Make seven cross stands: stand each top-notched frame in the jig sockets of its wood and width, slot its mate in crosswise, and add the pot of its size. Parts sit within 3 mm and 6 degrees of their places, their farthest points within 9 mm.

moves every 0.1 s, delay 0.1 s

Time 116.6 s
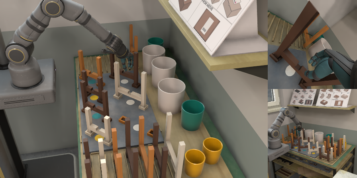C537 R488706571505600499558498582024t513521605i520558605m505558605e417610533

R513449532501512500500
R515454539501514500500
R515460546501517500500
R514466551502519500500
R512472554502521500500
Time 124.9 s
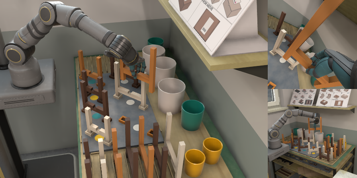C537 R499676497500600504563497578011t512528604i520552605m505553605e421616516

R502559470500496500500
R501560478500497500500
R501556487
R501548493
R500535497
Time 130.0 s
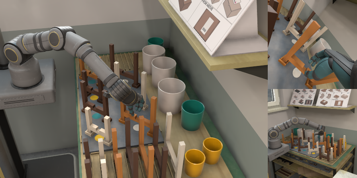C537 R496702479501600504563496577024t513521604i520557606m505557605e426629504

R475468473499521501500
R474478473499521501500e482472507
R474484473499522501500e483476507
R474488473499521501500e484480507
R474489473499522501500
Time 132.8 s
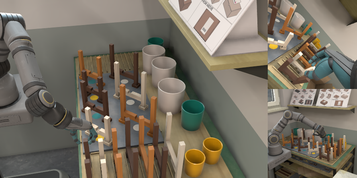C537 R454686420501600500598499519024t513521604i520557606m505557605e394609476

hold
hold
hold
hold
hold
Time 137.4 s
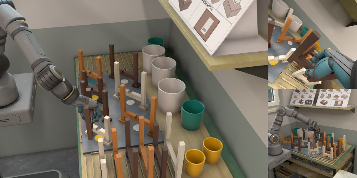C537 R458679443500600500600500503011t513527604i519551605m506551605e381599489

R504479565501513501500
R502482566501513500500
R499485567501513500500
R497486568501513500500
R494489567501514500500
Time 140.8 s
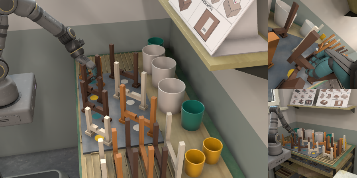C537 R446701535500600504582502442011t513526604i520551606m506551605e378599511

R500523499
R501517499
R501512499t503518494
hold
R500502499
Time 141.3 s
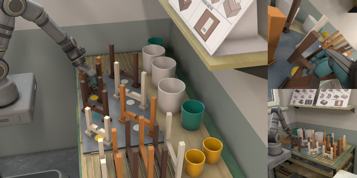C537 R446711536500600504582502442011t513526604i520551606m506551605e384603516

hold
hold
hold
R501500499501499500500
R501501499
R500503499501499501500
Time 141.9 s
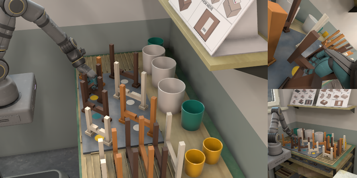C537 R446712536500600504582503443011t513526604i520551606m506551605e384603516

R500504500
R500504500
R501504499
R500505499
R500506499
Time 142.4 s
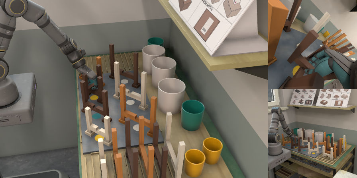C537 R446713536499600505582504443011t513526604i520551606m506551605e385604516

hold
hold
hold
Rt502514495i499493497m499494497
Rt501505499i500497499m500498499
Rt500499500i500501500m500501500
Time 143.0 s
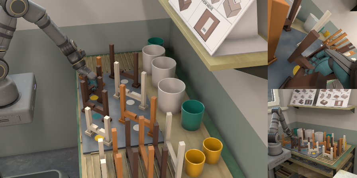C537 R446714535499600505582504443011t513526604i520551606m506550605e385604517

Rt500499500i500501500
Rt500499500i500502500m500502500
Rt500498500i500502500m500502500
Rt500495500i500506500m500505500
R501500500t500496500
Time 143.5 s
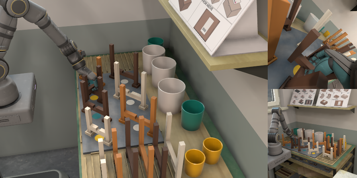C537 R445715535499600505582504443017t513523605i521553606m506553605e385604517

Rt499498500
hold
R500499499i499500500
R500493499
R500485499
R501473499
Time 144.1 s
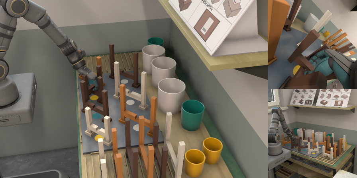C537 R446714536499600505582504443024t513520605i520558605m506557605e385604517

R501465499
R501459499501501500500
R500459500501503501500
R500465501502507503500
R500474502503510504500
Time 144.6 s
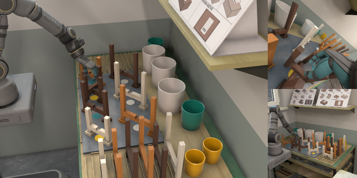C537 R445696536499600507580505441024t513520605i519557605m506557605e376598509

R500483503504512505500
R499488503505513505500
R499492503505513506500
R500494503505513506500
R500496502504513506500
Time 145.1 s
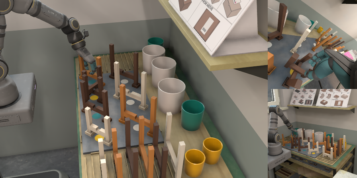C537 R445691537493599514568515428024t513520605i519557605m506557605e376598508

R500498502504513505500
R499503502504513505500
R499509503504513505500
R500519502504512505500
R500528502504511505500
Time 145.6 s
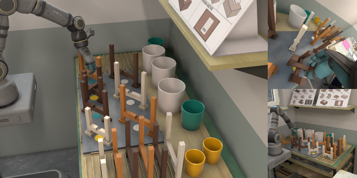C537 R444692539489597522551524417024t513520605i519557605m506557605e379599509

R500535501503508503500
R500536500502506502500
R500530500
R500521499
R500511499
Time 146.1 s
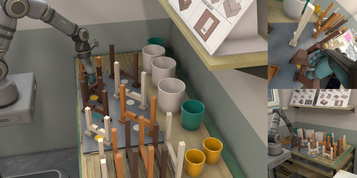C537 R444706540487596526541529413024t513520605i519557605m506557605e387604514

hold
hold
hold
R501502500
R501504500
R501507500
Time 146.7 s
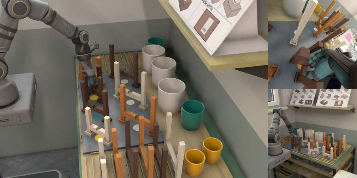C537 R444709540488596526541529414024t513520605i519557605m506557605e388605515

R500508499501500500500
R500509499i501501500
R500511498i501503501m500502501
R500513499i501505501
R499515500i501506502m500505503
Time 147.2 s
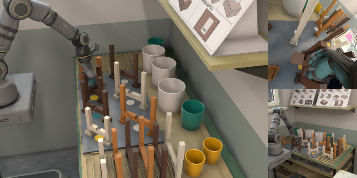C537 R444711539488596527541529414021t513520605i519554604m506555604e389605515

R500512500i501507502
R500512500
R500509500i501506501
hold
Ri502508501m500503501
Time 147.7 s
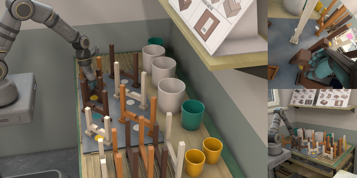C537 R444714539488596527541529414022t513520605i519554604m505556605e391607516

Ri502509502
Ri502510502m499504502
R500504501i502511502m499505502
R500498501
R500489500i502511502m500505502
R501471498500499501500i502510502
R503452494500498500500i500502501m501499500
R508441486500495499500i499495499m501497499
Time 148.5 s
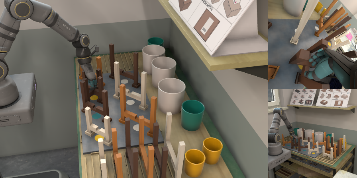C537 R444711539488596527541529414030t513520605i521565606m505561607e389606515

R514441476499492498500i499493499
R520449464499489498500i499494499m500498499
R525458454498486497500
R527469446498483497500
R528478441498481496500
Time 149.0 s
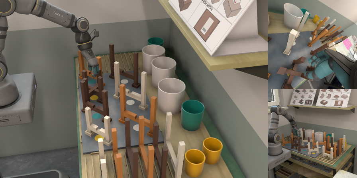C537 R450687528487596524553527420025t513520605i520558606m506558605e378598505

R527487438498480496500
R526493436497480495500
R524498435497479495500
R522500434497479495500
R519501434498479495500
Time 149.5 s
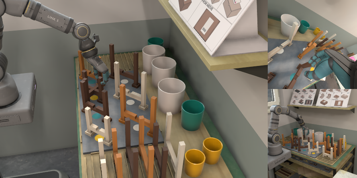C537 R463681497487598516578520441025t513520605i520558606m506558605e376597497

R517501433497479495500
R514502432497478495500
R512502432497478495500
R509503431497478495500
R507504431497478495500
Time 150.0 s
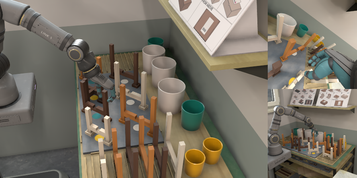C537 R469681470490599509593513466024t513520605i520558606m506558605e380598490

R504506431497478495500
R502508431498478495500
R499511432498478495500
R497514434498479495500
R495519443497482495500
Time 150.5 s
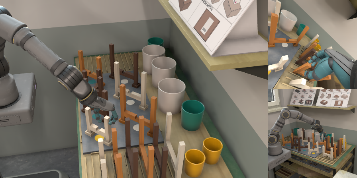C537 R470685436495600503600504501024t513520605i520558606m506558605e386607468

R495522454498486496500
R496522472498491497500
R498517485499495499500
R500510496
R500504499
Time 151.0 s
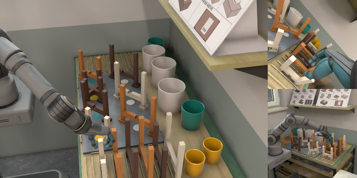C537 R468693421500600500598500518024t513520605i520558606m506558605e387615457

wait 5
R500500501
hold
hold
R501500501
hold
hold
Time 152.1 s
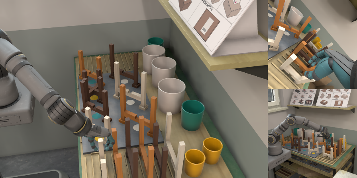C537 R468694420500600500598500518024t513520605i520558606m506558605e387616457

hold
R500506500
R500513500
R500528500
R500539500
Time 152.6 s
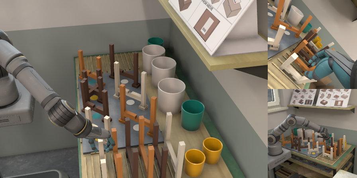C537 R468697420500600500598500518024t513520605i520558606m506558605e387616456

R500548501
R500547501
R500540500
R500531500
R501522500
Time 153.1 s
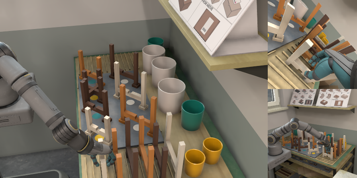C537 R468716420500600500598500518024t513520605i520558606m506558605e390625451

R501515501
R501509500
hold
hold
Rt500503500i500496500m500497500
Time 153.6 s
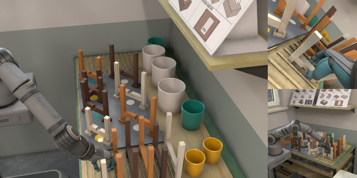C537 R468722420500600500598500518024t513520605i520558606m506558605e391629448

Rt500505500i500494500m500495500
Rt500505500i500494500m500495500
Rt500505500i500493500m500495500
Rt500505500i500493500m500495500
Rt500500499i500499500m500495500
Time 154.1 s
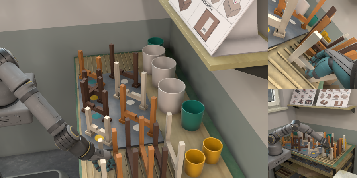C537 R468722420500600500598500518014t513525605i520551606m506552606e391629448

Rt500506498i499496498m500498499
Rt501514496i498493497m499496498
Rt502521493i498490496m499493496
Rt502521493i498490496
Ri498489496m500492496
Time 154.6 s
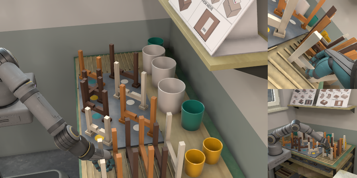C537 R468722420500600500598500518011t512526604i520550606m505550605e391629448

hold
hold
R500494500
R499487500
R496477500
R494469499
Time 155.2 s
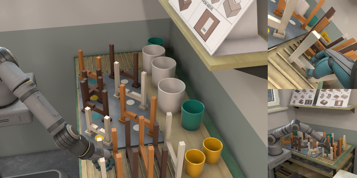C537 R468720420500600500598500518011t512526605i520550606m506550605e391628449

R495457500
R499447501
R502438505500501500500
R505435508500503500500
R507435513501506500500
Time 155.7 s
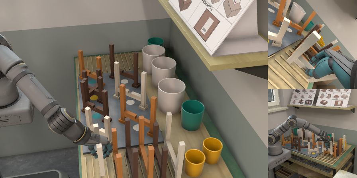C537 R467701421500600500598500518011t512526605i520550606m506550605e387617455

R510438519501509500500
R513445529500513500500
R514455538500517500500
R511471544500520500500
R506487547501521500500
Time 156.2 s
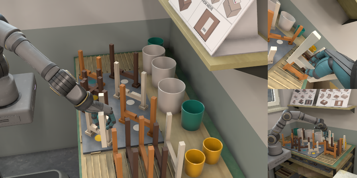C537 R471675430500600500600500502011t512526605i520550606m506550605e384606469

R499503547501522500500
R492512547501523500500
R483519546501523500500
R476524545500523500500
R471531541500521500500
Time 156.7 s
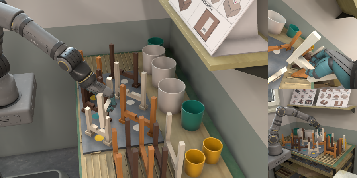C537 R470675451500600501595500469011t512526605i520550606m506550605e378598486

R470537537501519500500
R475541527501514500500
R483540518501510500500t503521492
R491532509
R497522504
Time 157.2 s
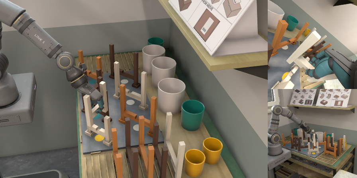C537 R459691466501600501584500445011t512526605i520550606m506550605e375597495

R499511501
hold
hold
hold
R503506499500502500500
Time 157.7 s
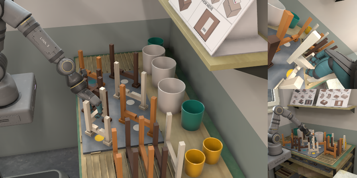C537 R458697467501600502583500444011t512526604i520550606m506551605e379598497

R504512499501503500500
R504523499501503500500
R502529499
R500529499500501500500
R500523500t504520493m499491496
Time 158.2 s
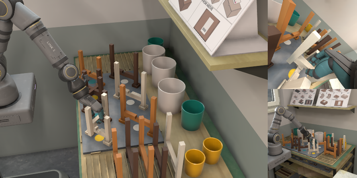C537 R459705467501600503581501441011t512526604i520550606m506551605e386601501

R500516500
R501511500
R501506499
hold
hold
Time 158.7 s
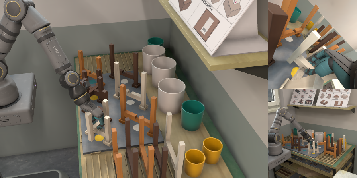C537 R459712467501600502581501441011t513526604i520550606m505550605e393606508

hold
R500500500
hold
R500501500500499500500
R499502499501498501500
R499503499501497501500
R500503499e503503501
R501504500e504505507
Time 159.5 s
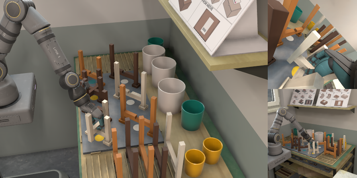C537 R459713466500600503582502443011t513526604i520550606m505550605e394606507

R501504500e505506508
R500505500e505505506
R500506500t502520493e505505506
Re505505506
hold
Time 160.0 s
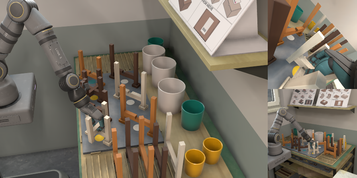C537 R459714467500600503582502443011t512526604i520550606m505551605e395608509

hold
hold
R500503500t502515495i499492497m499493497
Rt501505499i500497499m500497499
Rt500499500i500501500m500501500
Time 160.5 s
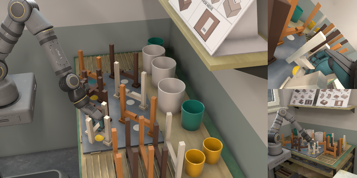C537 R459714466500600503582502443011t512527604i521550606m505551605e396608510

Rt500499500i499501500
Rt500498500i499502500m500502500
Rt500498500i500502500m500502500
Rt500495500i500507500m500505500
Rt501496500i500508500
Rt501498500
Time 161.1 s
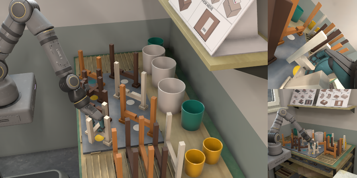C537 R459715467500600503582502443018t512523605i520553606m505555606e396609511

Ri500505500
R501499500
R501493500
R501486500
R500475500
